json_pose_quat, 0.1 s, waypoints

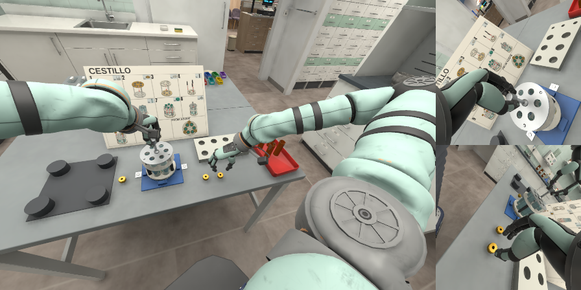R 360 -287 57, 0 0 -100, 57 82 0, 30, tips 13 18 105, 20 60 105, 6 61 105. L 503 -122 156, 0 0 -100, -75 66 0, 11, tips 13 -26 104, 20 -49 105, 5 -50 105. Base. Camera 141 -54 495, 52 -47 -71, -60 -80 9
{"right": {"position": [0.360, -0.287, 0.057], "rotation": [0.002, -0.299, -0.954, 0.000], "gripper": 0.030, "thumb": [0.013, 0.018, 0.105], "index": [0.020, 0.060, 0.105], "middle": [0.006, 0.061, 0.105]}, "left": {"position": [0.503, -0.122, 0.156], "rotation": [0.001, 0.410, -0.912, 0.001], "gripper": 0.011, "thumb": [0.013, -0.026, 0.104], "index": [0.020, -0.049, 0.105], "middle": [0.005, -0.050, 0.105]}, "base": [0.000, 0.000, 0.000]}

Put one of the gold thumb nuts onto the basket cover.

{"right": {"position": [0.361, -0.287, 0.057]}, "left": {"position": [0.503, -0.122, 0.150], "gripper": 0.000, "thumb": [0.014, -0.036, 0.101], "index": [0.019, -0.041, 0.103], "middle": [0.005, -0.045, 0.103]}, "base": [0.000, -0.001, 0.000]}
